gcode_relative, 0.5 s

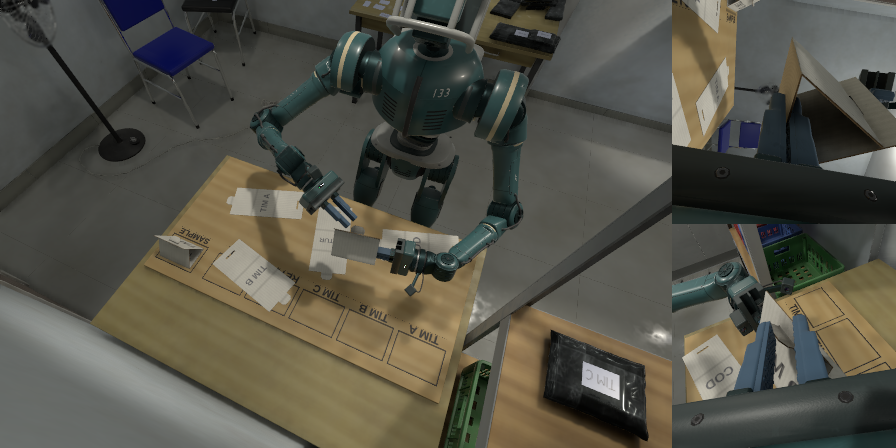R 472 -36 316, 26 89 -37, 96 -26 4, 17. L 476 26 206, 18 -98 -1, -9 -3 100, 1. Base. Camera 902 132 1050, -47 -22 -85, -42 91 0

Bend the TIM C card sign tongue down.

T1 G91 G1 X0.9 Y3.2 Z-13.1 A-0.3 B-2.3 C-30.5 S12.4
T2 G91 G1 X23.1 Y-8.4 Z-11.0 A0.6 B-4.8 C8.9 S0.0
